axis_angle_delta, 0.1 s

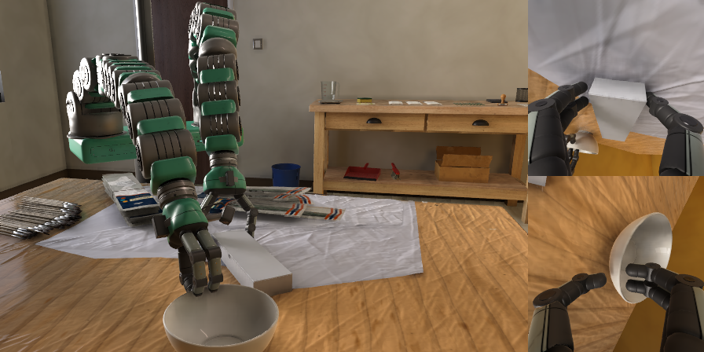R 1023 -285 755, 63 -5 -77, 77 -5 64, 23, tips 0 -21 129, 12 20 130, -12 20 130. L 770 -113 728, 41 -16 -90, 15 98 -11, 78, tips 0 48 146, 12 -48 147, -12 -48 147. Camera 1559 -514 1080, -82 51 -24, 53 85 -1

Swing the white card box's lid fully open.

right position: 0.3 0.1 -0.6; rotation: 0.49 -0.87 0.05 0.5; gripper: 1.7; thumb: 0.0 0.4 0.0; index: 0.0 -0.4 0.1; middle: 0.0 -0.4 0.1
left position: 0.0 0.0 -0.4; rotation: -0.33 -0.90 -0.28 0.1; gripper: 6.3; thumb: 0.0 -0.7 0.0; index: 0.0 0.8 0.0; middle: 0.0 0.8 0.0
